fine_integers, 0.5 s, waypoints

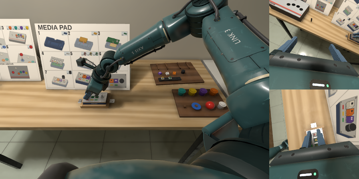R 532 -41 46, 29 52 -80, 88 -48 1, 19. L 415 377 208, 74 -19 -64, -25 -97 -1, 110. Base. Head -29 45. Camera 101 -39 457, 62 -34 -71, -48 -88 0
53207,-4106,4598,-23367,-13857,-7752,1892,41528,37727,20799,27332,-3568,12810,11000,0,0,0,-5042,7857

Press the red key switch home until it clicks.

53286,-4153,5650,-23415,-13705,-7707,1892,41527,37728,20803,27332,-3570,12812,11000,-44,-4,-4,-5005,7838
